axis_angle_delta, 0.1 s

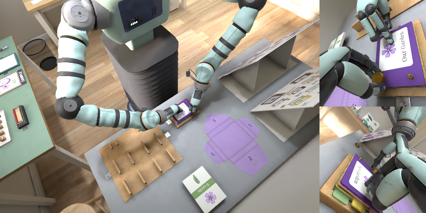R 386 -54 32, 4 42 -91, 8 90 42, 0, tips 18 37 68, 14 42 105, 5 37 63. L 412 25 37, 1 0 -100, -56 83 0, 16, tips 14 -23 104, 20 -52 106, 6 -51 105. Base. Camera 714 -304 819, -45 22 -86, 57 82 -9

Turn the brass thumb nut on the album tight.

right position: 0.0 0.0 -0.2; rotation: -0.95 -0.24 -0.19 0.2; thumb: 0.0 0.1 0.0; index: -0.1 0.4 0.0; middle: 0.0 0.0 0.0
left position: -0.3 0.0 0.0; rotation: 0.16 0.89 -0.43 0.4; gripper: 0.1; thumb: -0.1 -2.1 -0.8; index: -0.2 1.3 -0.5; middle: -0.1 1.1 -0.5
base: 0.0 0.0 0.0
